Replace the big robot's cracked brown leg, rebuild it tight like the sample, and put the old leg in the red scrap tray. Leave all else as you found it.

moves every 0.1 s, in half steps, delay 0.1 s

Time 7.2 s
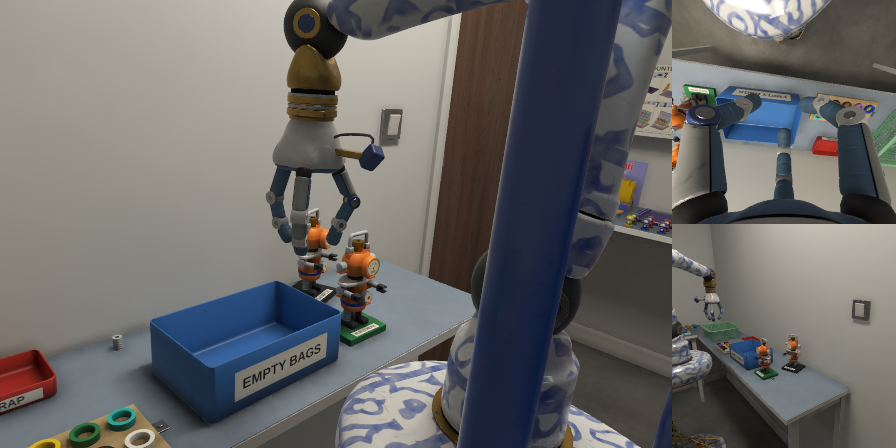C516 R494543397500600499408499460046t500464646i525514646m475514646e571463376

R516504551502504499500t500509497i485491494m515491494
R521506568t500501500i499500500m501500500
R524508578500504500500t500501501
R521508565
R516506546
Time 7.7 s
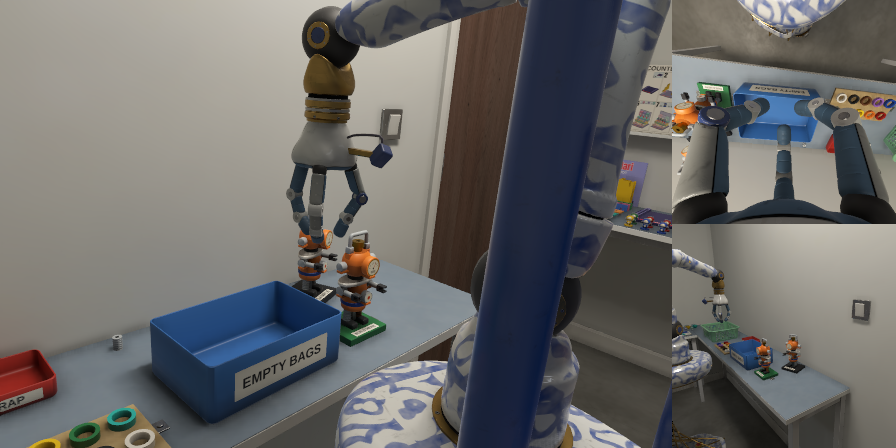C516 R498545411500600499407500462032t500473646i519511646m481511646e569463376

R514504540502502499500
R515504547
R519506565503504500500
R524508578501504502500
R522506569500504500500
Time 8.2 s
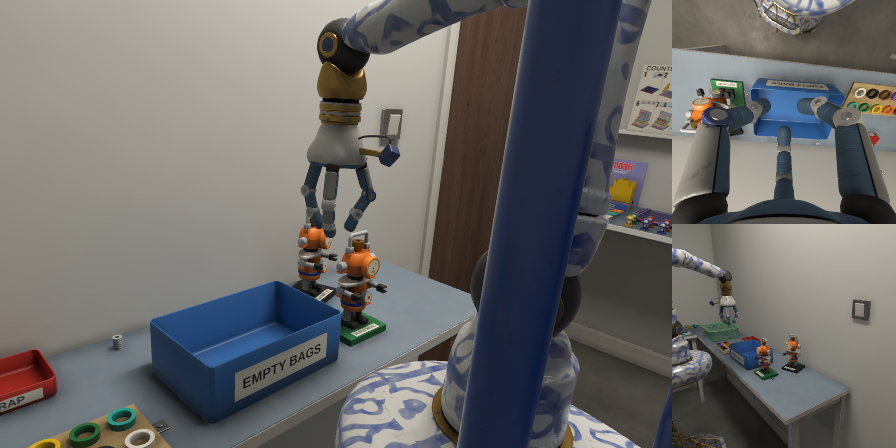C516 R503547427500600500406500465036t500474647i522513647m478513647e564462376

R517506553
R513504541502502499500
R514504540503502500500
R517504550503504500500
R519506559
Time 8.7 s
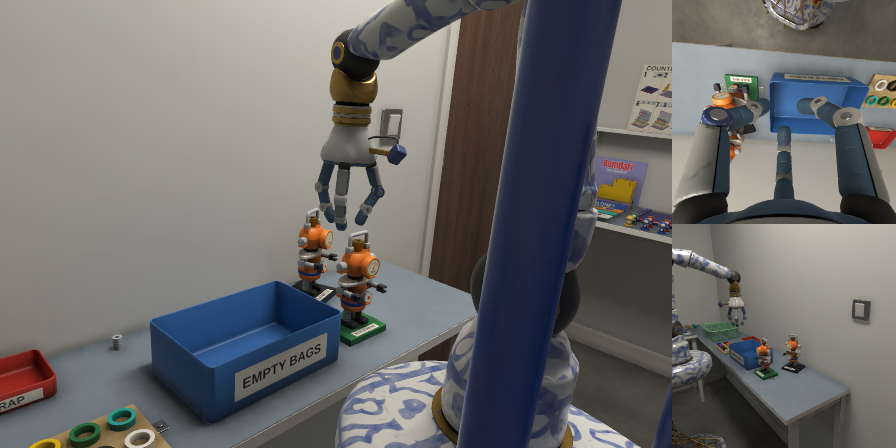C516 R507548441500600500406499467036t500474647i522513647m478513647e555462378

R515506550
R512504537502502499500
R515504541
R518504555500504500500e442512521
R517506556
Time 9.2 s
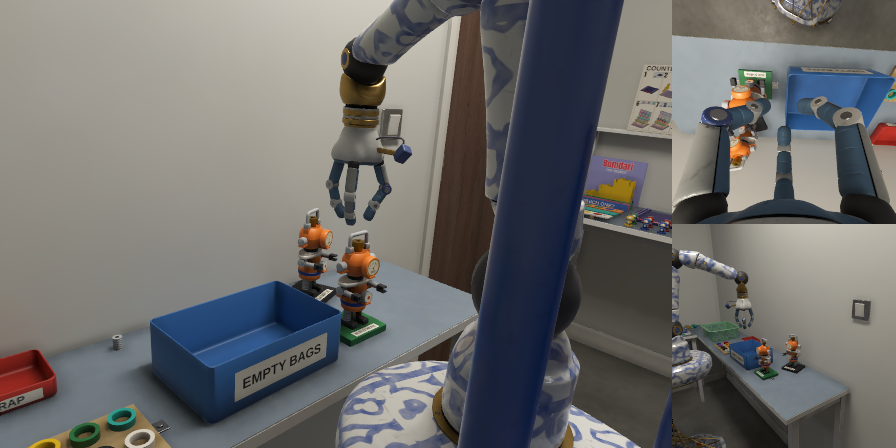C516 R512549454500600500405500469036t500474647i522513647m478513647e544463382

R515504547
R515504541502502499500
R514504543503504500500
R517506556
R523506566500504500500
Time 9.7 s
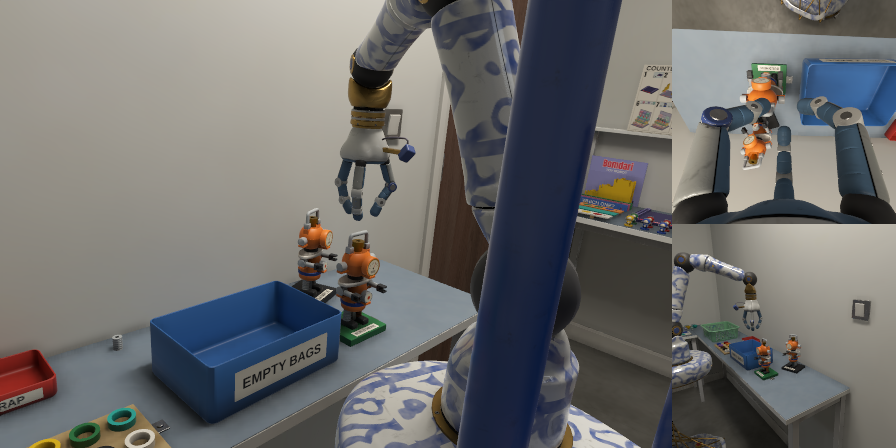C516 R515551466500600500404500471036t500474647i522513647m478513647e532467388

R519506559
R513504541
R507502518503502500500
R502500506
hold
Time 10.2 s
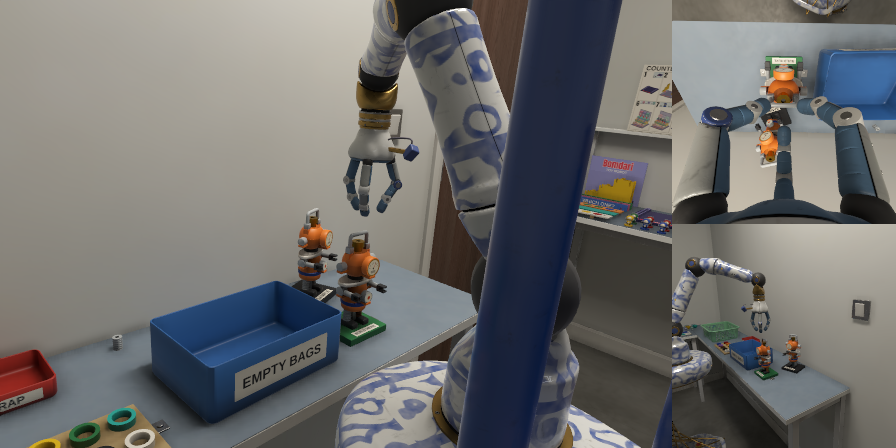C516 R518552478500600500404500473036t500474647i522513647m478513647e526472398

hold
R497510503
R495522507
R492534512500502500500
R491540515
R493544511e477518519
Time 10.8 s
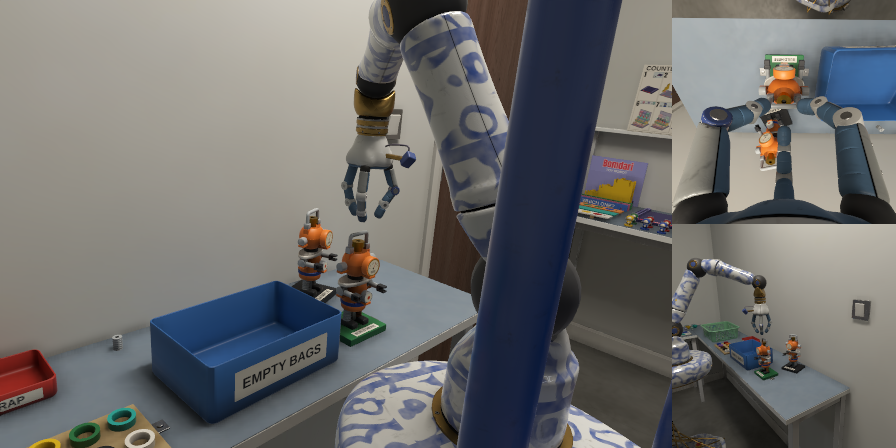C516 R517556479500600500404500474036t500474647i522513647m478513647e524474400

R497544505
R498536501
R500522500
R500510500
hold
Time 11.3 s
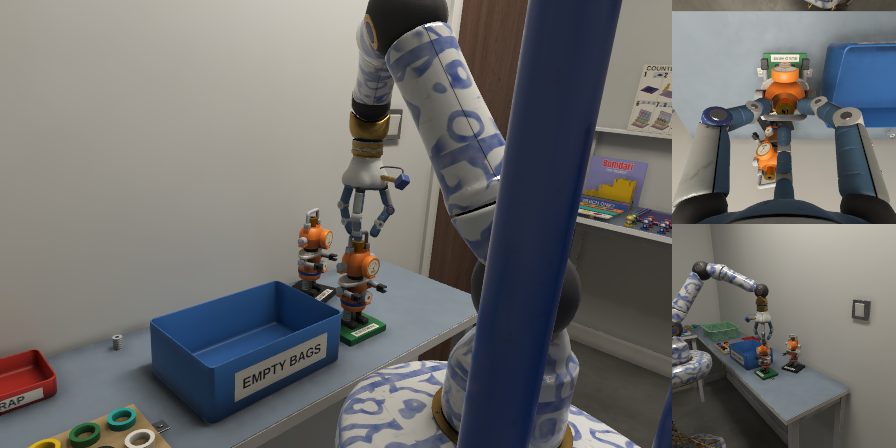C516 R516566481500600500403500474036t500474647i522513647m478513647e520477403

hold
Rt500504500i497498500m503498500
Rt500506500i496497500m504497500
Rt500506500i495497500m505497500
Rt500506500i495497500m505497500
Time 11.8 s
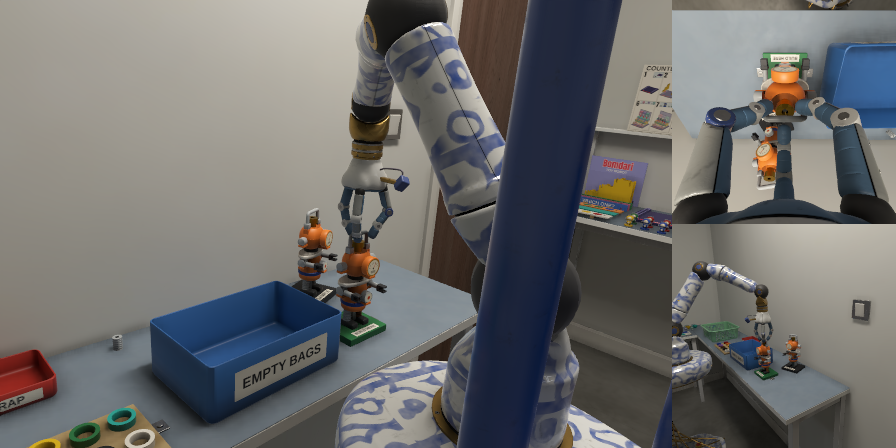C516 R516566480500600500403500474031t500477647i520512647m480512647e520477403

R500500500t500506500i495497500m505497500
Rt500506500i495497500m505497500
Rt500506500i495497500m505497500
Rt500506500i495497500m505497500
Rt500506500i495497500m505497500
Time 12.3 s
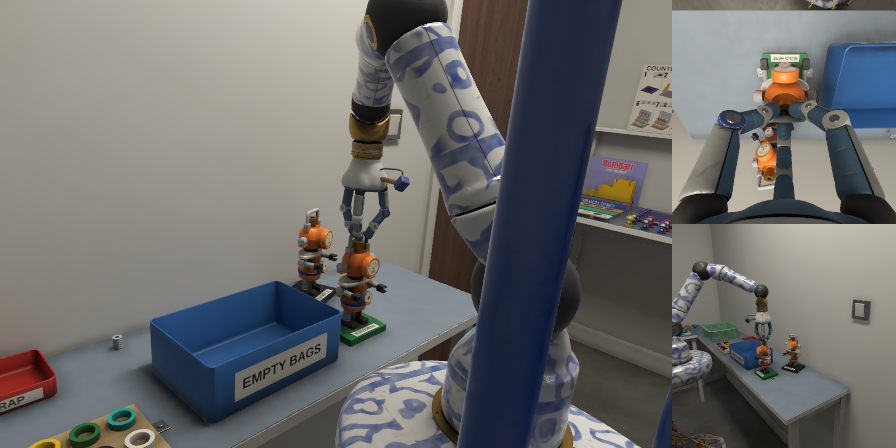C516 R516566480500600500403500474013t500486647i513507647m487508647e520477403

Rt500507499i499499499m501500499
Rt500508499
Rt500510495i489494494m512493493
Rt500522485i473485481m529482479
Rt500532474i463480465m540476462
Rt500533473i465482465m542474456
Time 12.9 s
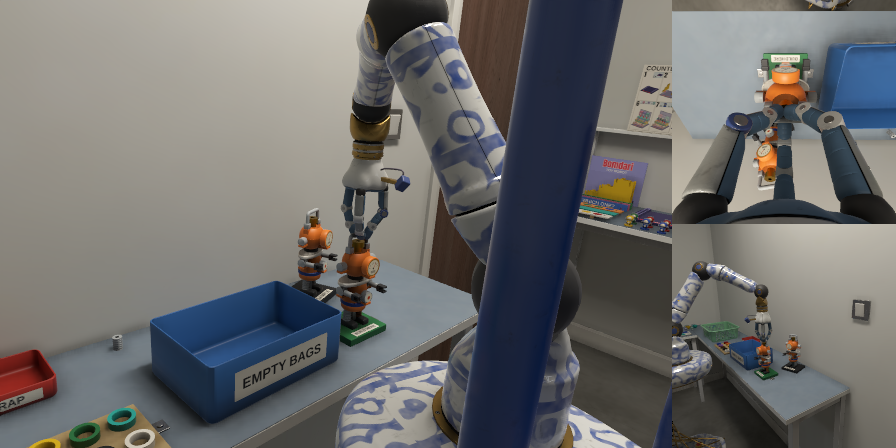C516 R517566481500600500403500474003t500492647i506502644m488508647e520477403

Rt500531475i465482464m541475458
hold
hold
R500494500t500532475m540475459
R500486500
